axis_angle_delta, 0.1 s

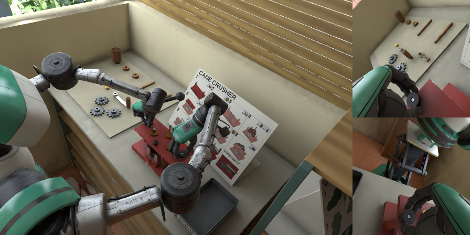R 533 -219 137, -1 0 -100, -90 44 1, 23, tips 16 27 124, 24 66 125, 6 64 125, -11 43 56, -22 42 51. L 555 -14 137, -1 1 -100, -37 -93 0, 23, tips 14 -26 125, 24 -63 126, 6 -65 125, -10 -42 56, -22 -41 51. Base. Camera 47 -529 846, 59 43 -68, 66 -75 9

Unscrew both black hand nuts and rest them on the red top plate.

right position: -0.1 0.0 0.1; rotation: 0.00 0.00 -1.00 6.5; gripper: 2.5; thumb: 0.0 -0.1 0.0; index: 0.0 0.2 0.0; middle: 0.0 0.2 0.0; ring: 0.0 0.0 0.0; little: 0.0 0.0 0.0
left position: -0.1 0.1 0.1; rotation: 0.00 0.00 -1.00 6.0; gripper: 2.5; thumb: -0.1 0.2 0.0; index: 0.0 -0.1 0.0; middle: 0.0 -0.1 0.0; ring: 0.0 0.1 0.0; little: 0.1 0.1 0.1
base: 0.0 0.0 0.0
